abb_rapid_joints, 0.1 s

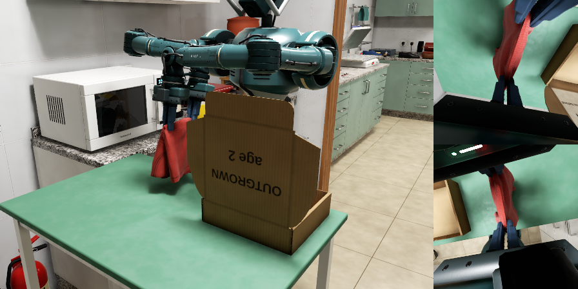R joints 99 30 -96 134 79 -86 97, 330 -65 215, 28 3 -96, 14 -99 1, 8. L joints 97 6 -94 92 86 -87 -86, 440 -52 217, 19 3 -98, -13 99 0, 7. Torso joints 487. Base. Camera 1128 830 528, -68 -66 -32, -70 72 0
T_ROB_R: MoveAbsJ [99.5,29.8,-95.6,134.4,79.2,-85.9,97.3], vmax, fine, tool0;
T_ROB_R: g_MoveTo 7.6;
T_ROB_L: MoveAbsJ [96.8,5.6,-94.1,91.7,85.7,-87.2,-86.0], vmax, fine, tool0;
T_ROB_L: g_MoveTo 7.2;
Set_torso [487.3];
Set_base [0.0,0.0,0.0];

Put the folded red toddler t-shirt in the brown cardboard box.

T_ROB_R: MoveAbsJ [99.5,30.0,-95.6,134.5,79.2,-85.9,97.4], vmax, fine, tool0;
T_ROB_R: g_MoveTo 6.2;
T_ROB_L: MoveAbsJ [96.8,5.5,-94.1,91.6,85.7,-87.2,-85.9], vmax, fine, tool0;
T_ROB_L: g_MoveTo 6.1;
Set_base [-3.4,31.5,0.0];
